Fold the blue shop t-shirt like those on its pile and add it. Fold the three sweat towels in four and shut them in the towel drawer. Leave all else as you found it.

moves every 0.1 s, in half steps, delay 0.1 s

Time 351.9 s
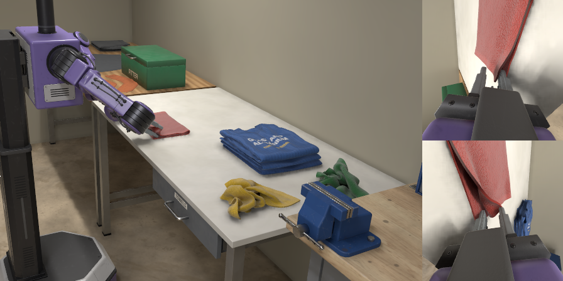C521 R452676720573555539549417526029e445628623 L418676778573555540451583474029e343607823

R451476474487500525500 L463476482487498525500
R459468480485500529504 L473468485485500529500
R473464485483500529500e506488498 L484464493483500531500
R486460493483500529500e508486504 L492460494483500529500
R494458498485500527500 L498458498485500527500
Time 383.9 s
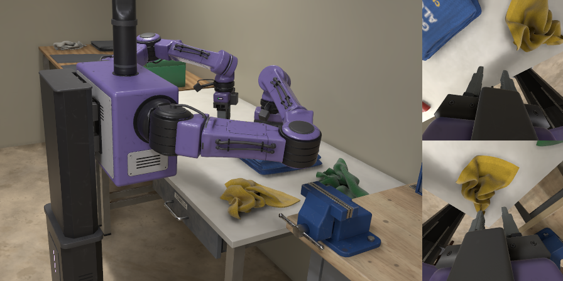C521 R550637582500600500599500487040e553598499 L516638628508600500474502403041e446581681

R541542510500458500500 L488542465499492478500e488526509
R541544510500458500500 L492542464499492478500e494530506
R539546512500458498500 L494542464499492478500
R539544514502458498500 L496542464499490478500
R537548516500458500500 L498542464497490478500
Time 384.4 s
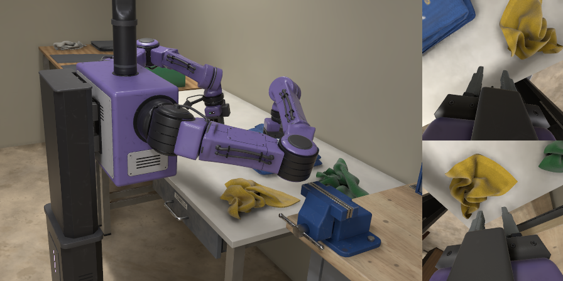C521 R559646584500600499598500518040e552607502 L515646620524597501481505402041e446587682

R535548518500458502500 L500540464497488478500
R535552520498458504500 L504542464495488476500
R533552520498458504500 L506542464493486474500
R533556522496458506500e488538539 L506542464493486474500e514544495
R531558523496458506500e486540543 L508540464493486474500
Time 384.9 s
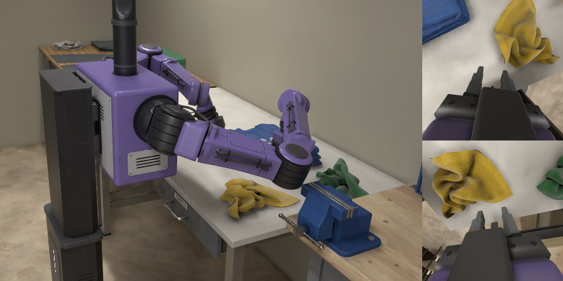C521 R566655588498600499590503544040e551613507 L515655614538593501490505401041e448591682

R531560523496460506500e484540545 L510540463493486474500
R531560523496460504500 L512540463493486474500
R527552521498466504500 L512534467493490478500
R519540517498474502500 L509526476495492484500
R511524512 L505514486498496490500
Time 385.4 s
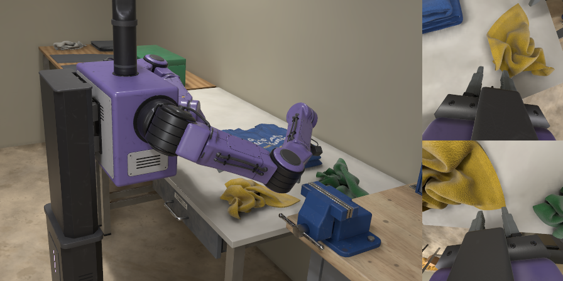C521 R572668593494600494572508569040e548621517 L518664606555584501501501400041e452602679

R504510506500492500500
hold
hold
hold
R500504498 L504506498
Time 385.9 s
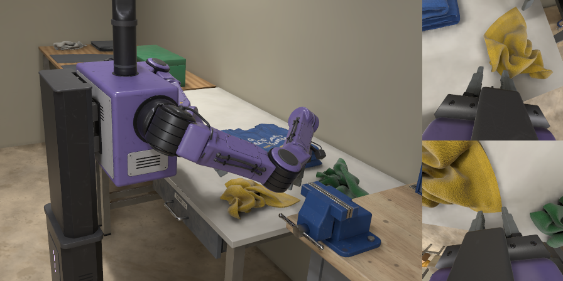C521 R573670594494600494568509572040e547621519 L518665604557582501502500400041e453603679

R500510498 L508512496
R500516498 L514520493
R500520498500502500500 L518524493
R500524500 L522526493
R500524500e492516502 L522526495
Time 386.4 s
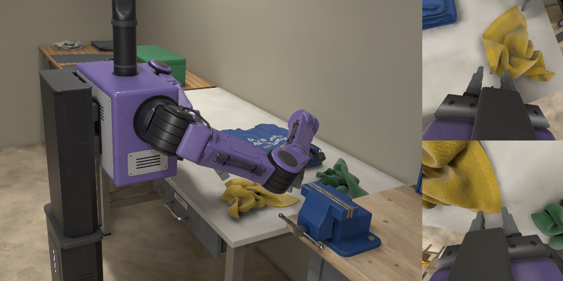C521 R573674593494600494569509572040e547622518 L521669603557582501502500400041e456605677

R500524500 L522528497
R500522500 L520528497
R500522500 L520528499
R500520500 L520528501
R500516500 L516524501
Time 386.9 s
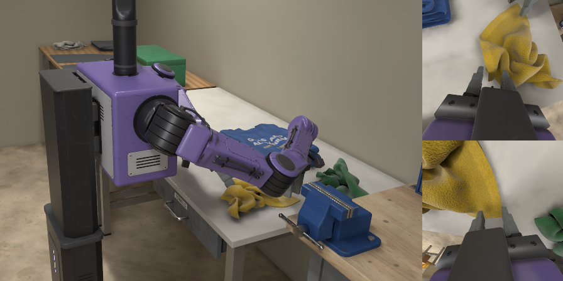C521 R573678594494600494569509572040e546625519 L525674603557582501502500400041e458607675

R500512500 L512518499
R500508500 L506510502500498500497
L502504500
hold
hold
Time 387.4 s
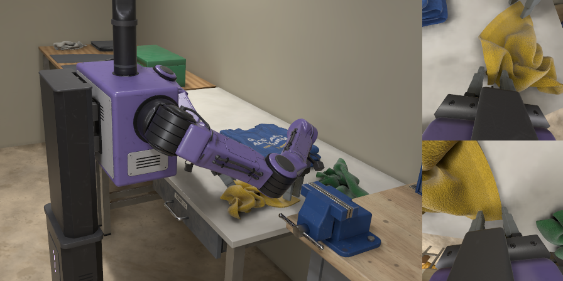C521 R573680594494600494569509572040e545625519 L527677603557582502503500400038e459608674

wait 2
L500500500500502500493
L500500500500502500490
L500500500500500498490
L500500500500500498490
L500500500500500500490
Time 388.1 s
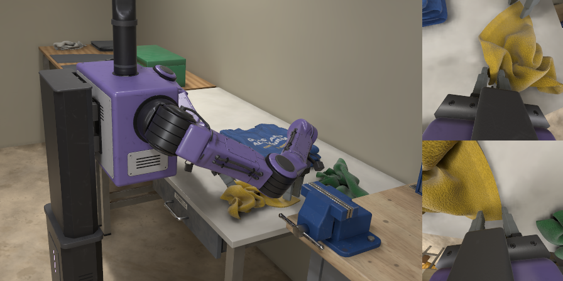C521 R573680594494600494569509572040e545625519 L527677603558582502503500400018e459608674

L500500500498500500491
hold
L500500500500500500494
L500498500500500500494
L500498500500502500495
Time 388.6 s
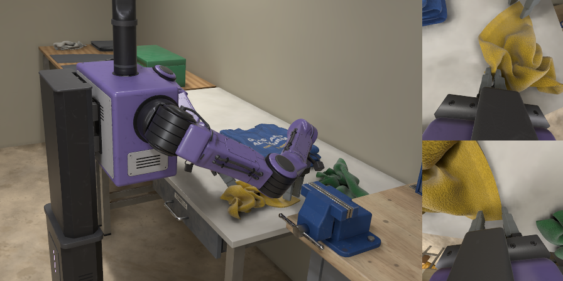C521 R573680594494600494569509572040e545625519 L527677603557582501502500400009e459608674

L500500500500500500495
hold
L500500500500500500500
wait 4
R500506500
R500512500
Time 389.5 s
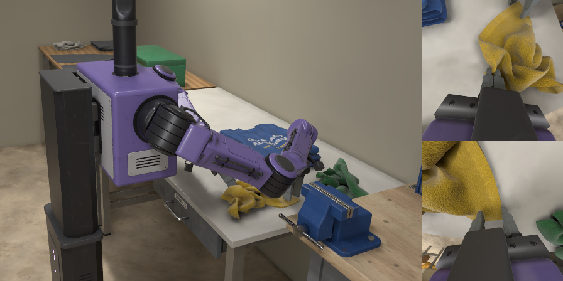C521 R573680594494600494569509572040e545625519 L527677603557582501502500400006e459608674

R498514498
R498512498
R498510498
hold
hold
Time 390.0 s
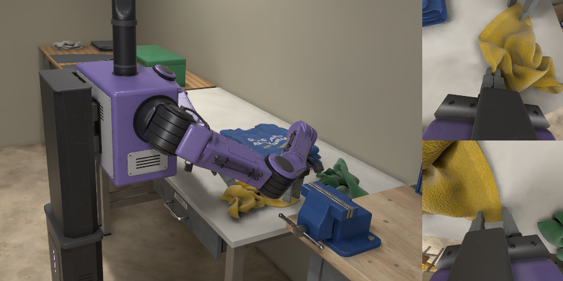C521 R573682594494600494569508572040e545626519 L527677603558582501502500400006e459608674

hold
R500506500
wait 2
R498506498498500500497
hold
R498506496500500500496
R496506494
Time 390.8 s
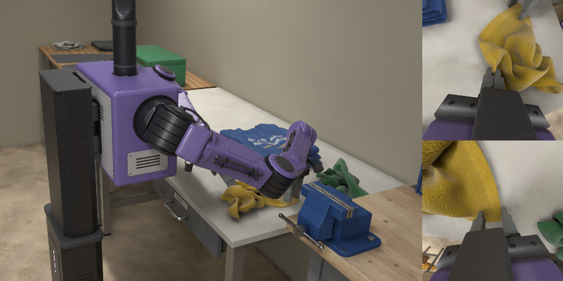C521 R573682594495600494569508572033e545626519 L527677603557582501502500400006e459608674

R496506494500500502496
R496506494
R496506494498500502495
R496506494
R496506494498500500496
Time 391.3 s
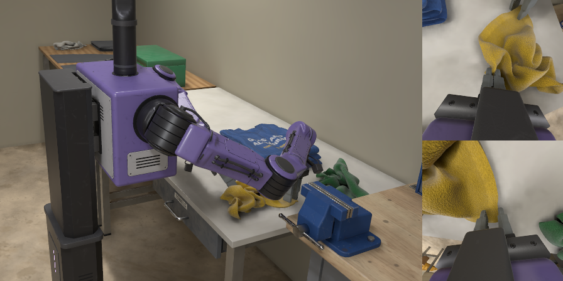C521 R573682593494600494569508572025e545626518 L527677603557582501502500400006e459608674

R496506494
R496506494500500500495
R494506494
R494506494500500502496
R496506494
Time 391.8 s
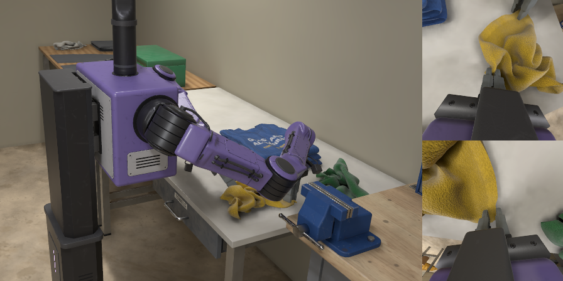C521 R572682592495600494569508572013e546626516 L527677603557582501502500400006e459608674

R496506494498500502496
R496506494
R496506494498500500497
R496506494
R496506494
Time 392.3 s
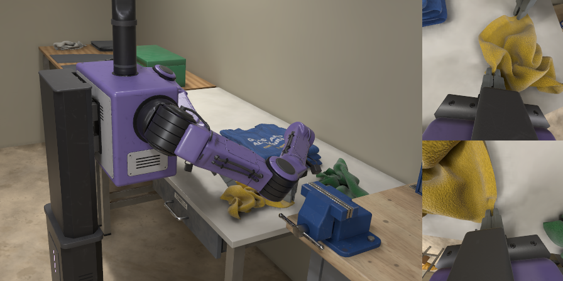C521 R571682591494600494569508572005e546626516 L527677603557582501502500400006e459608674

R496506492
hold
hold
R498508496
hold
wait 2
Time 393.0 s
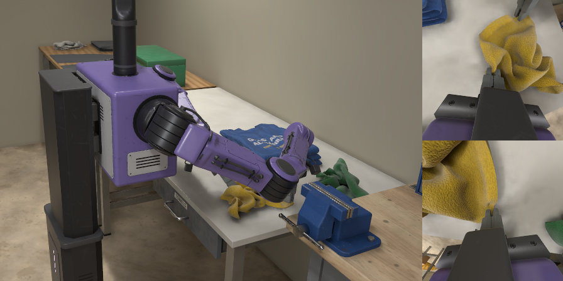C521 R571682591495600494569508572005e546626515 L527677603558582501502500400006e459608674

R498490498500502500500 L500486502502504504500
R496470498 L498472506504508508500e496482506
R494446498500504500500 L498452510509512512500
R492426498500506500500e514470489 L497440512509514516500
R490416496500508498500e515464489 L495430514511518517500
R486414497502508498500e515462487 L495426516511520517500
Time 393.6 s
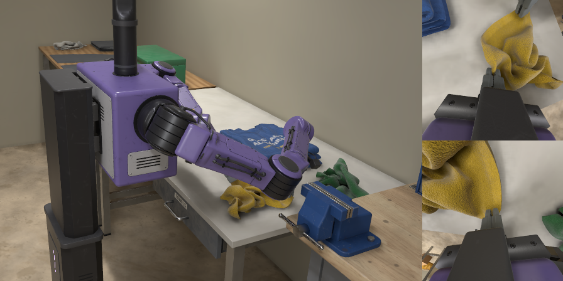C521 R570675590495600494570508570004e547623513 L526671604553585501496503400006e459603676

R486416495502508498500e517458485 L495426518511524517500
R482416495502508498500e517454485 L493426520511526517500
R480416493502508498500e515456485 L491424524511528517500
R478416493502508498500e513454485 L491422526511530517500
R476418491502508498500e513450485 L489422529511530517500
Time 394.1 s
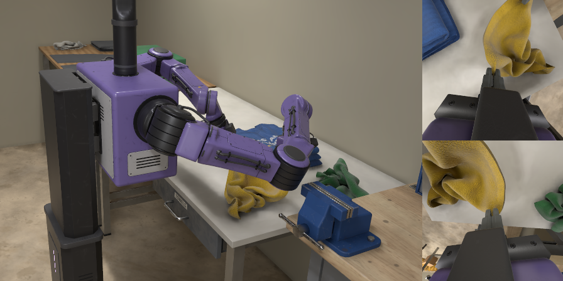C521 R566656589497600496575505566004e551613509 L525653609541591500477510403006e455589678

R473418489502508498500e511450483 L489424531511530517500
R473418489502508498500e509450484 L490424533511528517500
R473418489502508498500 L490422533511528517500
R473418489502508498500 L488422533511528515500
R473418489502508498500 L488422533511530515500e482466501
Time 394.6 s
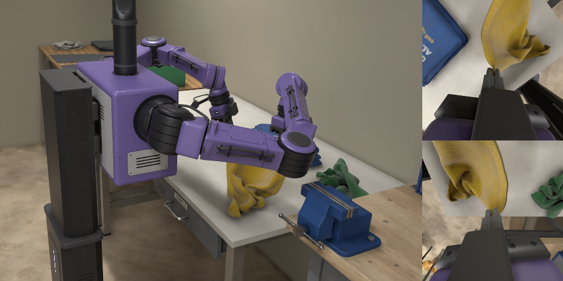C521 R561638587499600498579502562004e553602506 L523637615529596499456513411004e451580679

R473418489502508498500 L488422533509528516490e484470499
R476418491502508498500 L490420533507528516500e488472497
R476418491500508500500 L492420532507526514500e490468494
R478418491500508500500 L491420530505526514500e490468494
R478418491500508500500 L491422530505526514500e490468494
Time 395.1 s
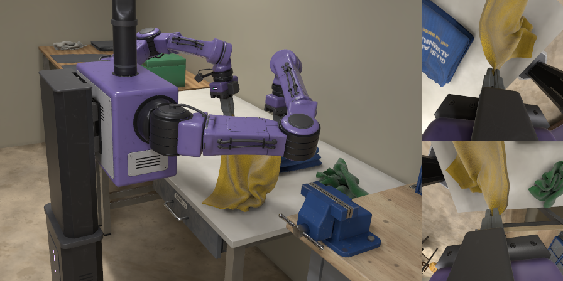C521 R555621585500600500582500557004e554589505 L520621622519598500437512423004e448573679

R478420491500508500500 L491420530503526512500e492470492
R478420493500508500500 L491420530503526512500e492468492
R480420493500506502500 L491420530503526512500e495466488
R480418493500506500500 L491420530503526512500e497464486
R480420493500506500500 L491420530503526512500e499464484
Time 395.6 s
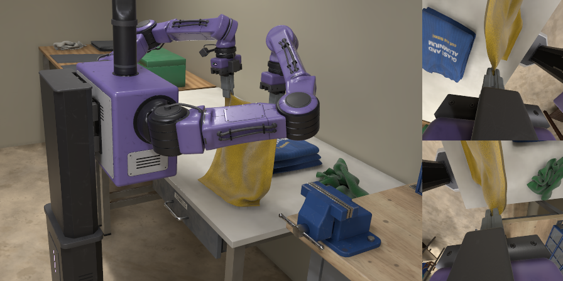C521 R551605583500600500585500553004e552577504 L519604629510599499423507436004e446566677

R478420493500508500500 L492418532503524512500e499462482
R480422495500508500500 L492420532503524512500e501462480
R482434495 L493432526502520510500
R488450497500504500500 L495450520502516508500
R492470496 L497470512
